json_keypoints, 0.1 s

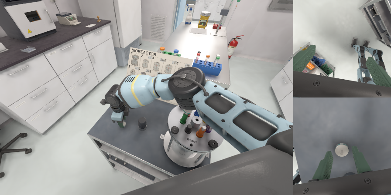R 548 7 43, 0 0 -100, 93 -37 0, 42. L 308 411 386, 0 0 -100, 0 -100 0, 110. Base. Head -16 46. Camera 158 -22 618, 67 -19 -72, -27 -96 0
{"right": {"points": [548.0, 7.2, 163.4, 518.8, 18.6, 43.5, 576.3, -4.2, 43.3]}, "left": {"points": [308.0, 410.8, 506.0, 308.2, 345.7, 386.1, 308.0, 475.7, 385.9]}, "base": [0.0, 0.0, 0.000], "head": [-0.274, 0.803]}

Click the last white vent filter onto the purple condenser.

{"right": {"points": [548.1, 7.1, 146.6, 519.1, 18.7, 26.7, 576.6, -4.2, 26.6]}, "left": {"points": [308.1, 410.7, 506.1, 308.3, 345.5, 386.2, 308.1, 475.5, 386.0]}, "base": [-0.1, -0.1, 0.000], "head": [-0.276, 0.803]}
